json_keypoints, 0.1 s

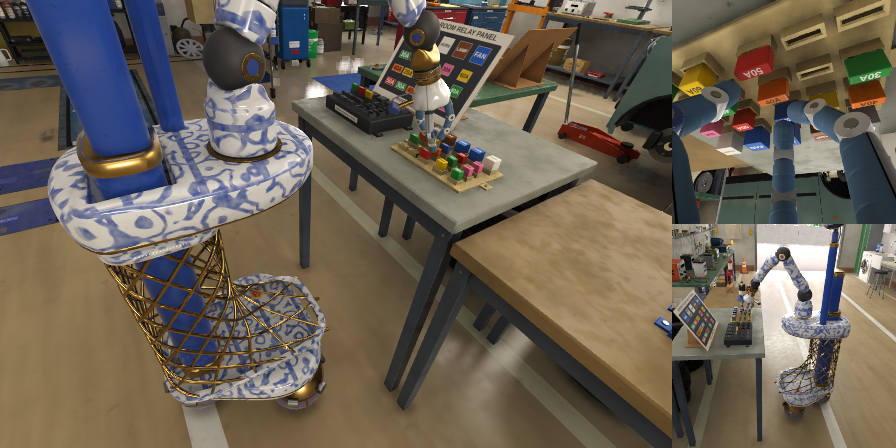R 516 -129 917, 36 -14 -92, 74 64 19, 30, tips 0 -46 147, 10 6 147, -10 5 147. Base. Camera -129 -655 1254, 44 64 -63, 85 -52 7
{"arm": {"points": [473.1, -112.3, 1028.1, 497.2, -145.6, 912.6, 534.8, -113.3, 922.1], "thumb": [0.0, -46.5, 146.7], "index": [10.1, 6.1, 146.7], "middle": [-9.9, 5.4, 146.9]}, "base": [0.0, 0.0, 0.000]}

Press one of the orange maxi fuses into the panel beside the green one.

{"arm": {"points": [483.7, -114.5, 1030.7, 496.1, -145.0, 912.6, 538.2, -118.2, 920.9], "thumb": [0.0, -46.4, 146.7], "index": [10.2, 6.2, 146.7], "middle": [-10.0, 5.4, 146.8]}, "base": [0.1, 0.0, 0.000]}
